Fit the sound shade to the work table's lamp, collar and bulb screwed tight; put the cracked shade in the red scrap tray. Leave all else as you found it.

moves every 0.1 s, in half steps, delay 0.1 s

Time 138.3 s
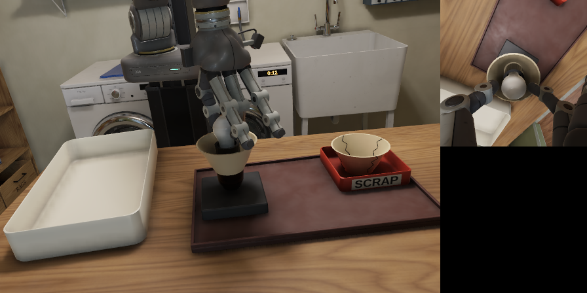C526 R494567411500600500560500420053t500460676i530625657m500537678r470623658e468462499

R497500500500396500500
R497500500500396500500
R500500500500396500500
R501500502500396500500
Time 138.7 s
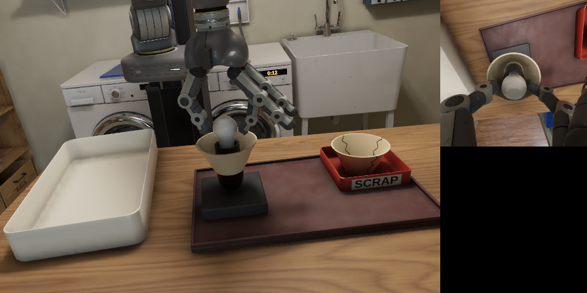C526 R494567411500600500599500487053t500460676i530625657m500537678r470623658e462461497

R500500500501394502500
R500500500501396502500
R500500500500396500500e482502491
R500500500500394500500
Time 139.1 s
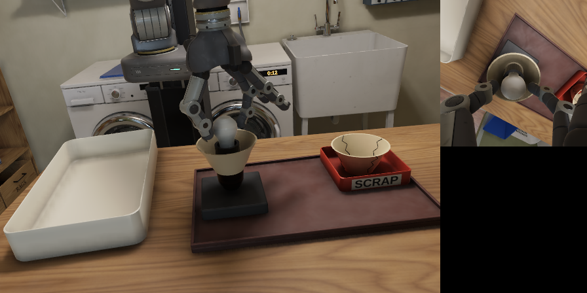C526 R494567411500600500578500563053t500460676i530625657m500537678r470623658e456462494

R500498500500400500500
R500500500500408500500
R499500498500432500500t500508500m500492500
R500500500500462500500t500512500m500489500
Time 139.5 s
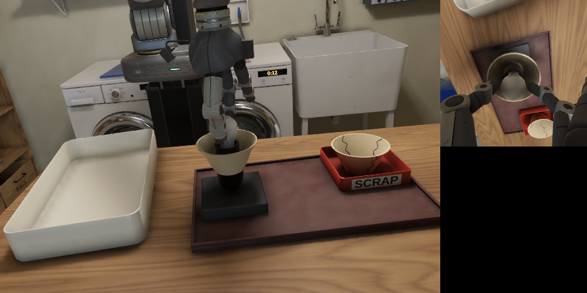C526 R494567411500600500516500599053t500460676i530625657m500537678r470623658e452463493

R500500500500486500500t500501500m500498500
Rt500504499i500498502m500491498r500499500
R500500500t500511497i500494505m500481494r500496504
Rt500516495i500492507m500475491r500493506
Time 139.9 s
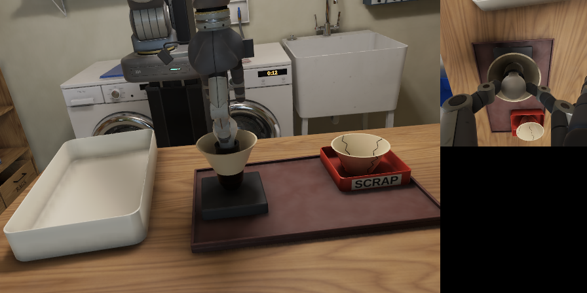C526 R494567411500600500505500600042t500466676i530624658m500531678r470621661e451463492

Ri500492506m500476492r500493506
R500498500500516500500t500518495i500492506m500474491r500492506
R500498500500546500500t500517495i500492506r500493505
R500498500500574500500i500492505r500495504
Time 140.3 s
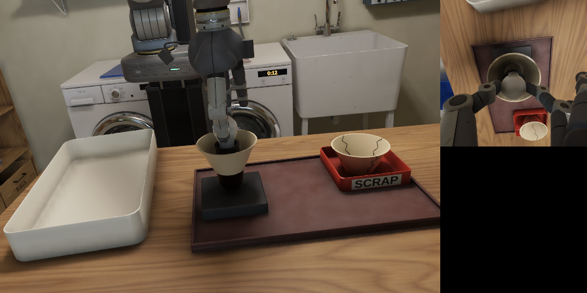C526 R494567411500600500515500599040t500467675i530613666m500530677r470612667e451463492

R500498500500592500500i500492505r500496503
R500500500500602500500
R500500500499606498500i500494504r500499500
R500498500499606498500
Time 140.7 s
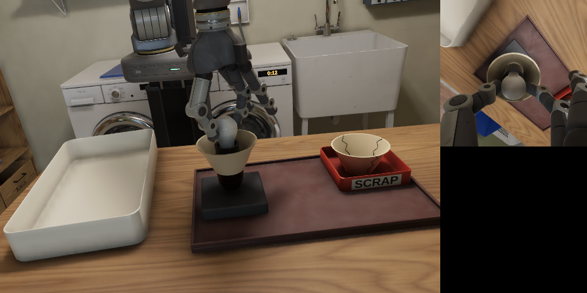C526 R494567411500600500576500565040t500467675i530605672m500530677r470607671e455462494

R498498501500606500500e532496512
R500500500500606500500i500500499
R500500500500606500500
R498498501500606500500i500500499
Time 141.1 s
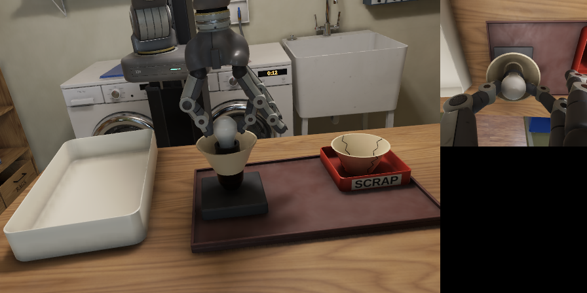C526 R494567410500600500599500489040t500467675i530601674m500530677r470602674e461462496

R498500501500606500500i500496502
R498500501500606500500i500494503
R498500501500606500500
R500500500500606500500
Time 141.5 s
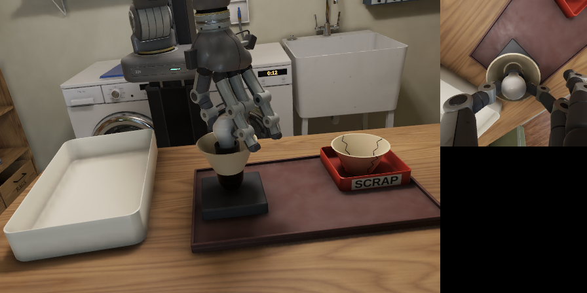C526 R494567410500600500560500420040t500467675i530597675m500530677r470602674e466462498

R500498500500606500500
R498500501500606500500
R498500501500606500500
R498498501500608500500e534508513
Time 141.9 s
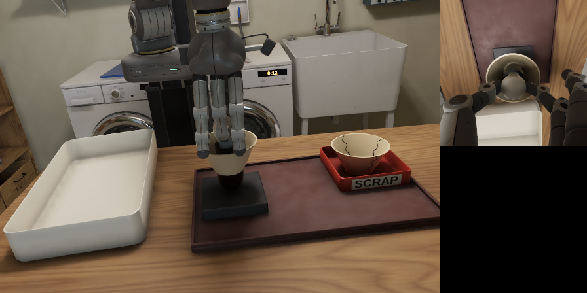C526 R494567410500600500483500401040t500467675i530596676m500530677r470602674e472463500

R500500500500610500500
R500500500498610501500
R498498501498610501500
R498500501500612500500
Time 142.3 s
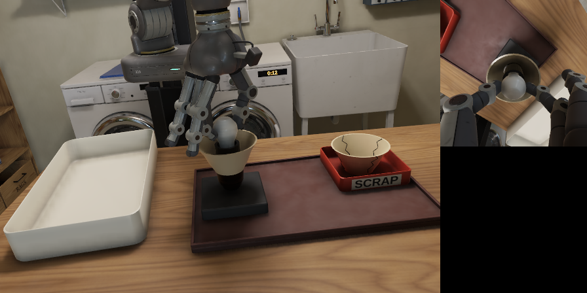C526 R494567410500600500415500447040t500467675i530596676m500530677r470602674e479465502

R498500501500612500500
R500500500500610500500
R500500500500610500500
R500500500498610501500e542524512
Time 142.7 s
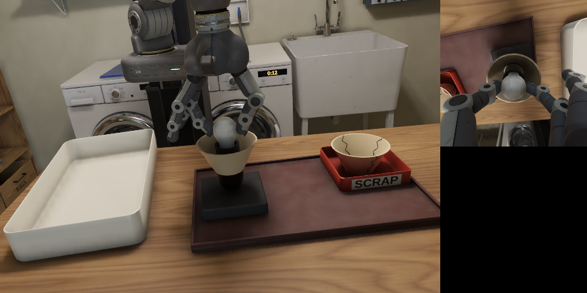C526 R494568410500600500404500529040t500467675i530596676m500530677r470602674e486468504

R498500501498612501500
R498500501500614500500
R498500501500614500500
R498500501500608500500
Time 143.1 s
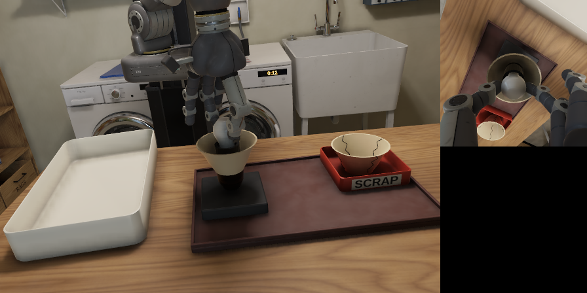C526 R494568410500600500460500592040t500467675i530596676m500530677r470602674e495474506

R498500501500594500500
R500498500500564500500
R498498501500528500500
R503500500
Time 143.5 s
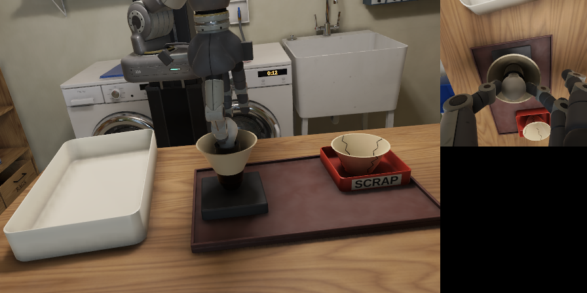C526 R494568411500600500517500598040t500468675i530596676m500530677r470602674e501479507

hold
Rt500516496i500499500m500475492r500506497
Rt500508498m500488497r500503498
R503498500t500499500i500501500m500500501r500499500
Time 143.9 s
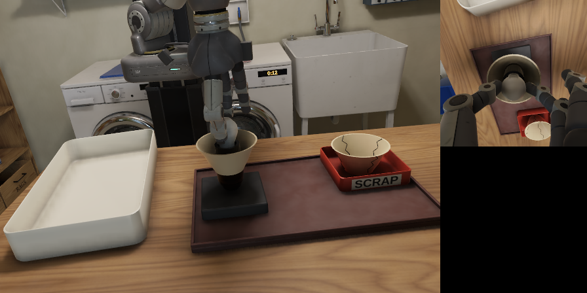C526 R494568410500600500518500598040t500468675i530595676m500531678r470604673e501480507

R503494500t500498500i500501500m500501500r500496503
R503486500t500497500m500502500r500495503
R501470502t500497500m500503499
R500454503500498500500t500500499i500503498m500500499r500501500
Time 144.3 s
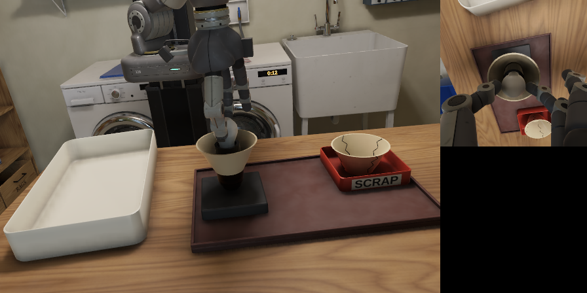C526 R494565411500600500518500598045t500465675i530596676m500533678r470600675e501479508

R496436508500494500500t500492500i500513493m500508500r500513492
R494422518501486502500t500483500i500517490m500516500r500518488
R488416532501478502500t500476501i500516490m500524501r500512491
R481420545500472500500t500474500i500515489m500527500r500507495
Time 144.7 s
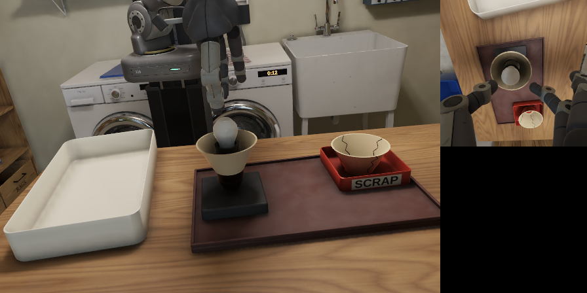C526 R494550413500600500511500599067t500454676i530609668m500544678r470613667e498472511

R480434551500470500500t500474500i500512491m500527500r500508493
R480450551501470502500t500471500m500526500r500509493
R485468541503476500500t500472500i500504497m500524500
R491482529503484500500m500516499r500504497
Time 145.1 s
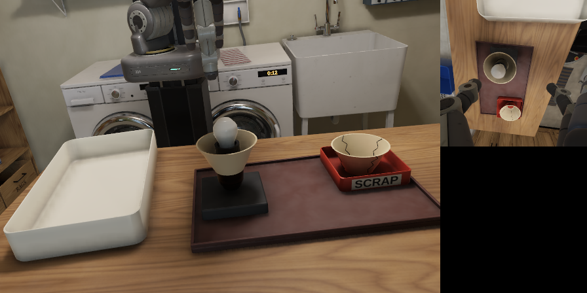C526 R489537424500600499489501599135t500421677i530624658m500579679r470622659e492459522

R493494516t500494500m500507499
Rt500496499i500501499
Rt500498499
R499500498500500500500
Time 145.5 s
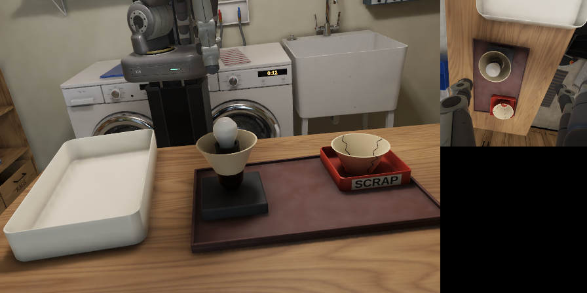C526 R488536427500600500484500599152t500408676i530623658m500591678r470623658e490456525

Ri500502498r500502498
hold
hold
hold
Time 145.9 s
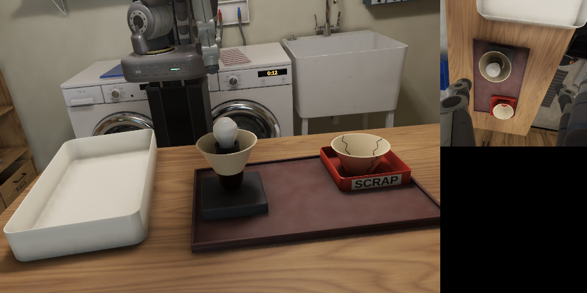C526 R488536427500600500484500599152t500408676i530623659m500591678r470623659e490456525

hold
hold
hold
hold
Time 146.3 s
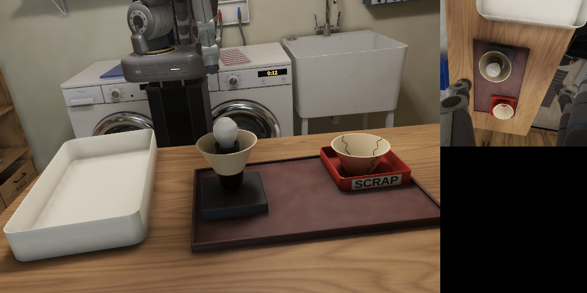C526 R488536427500600500484500599152t500407676i530623659m500591678r470623659e490456525

done
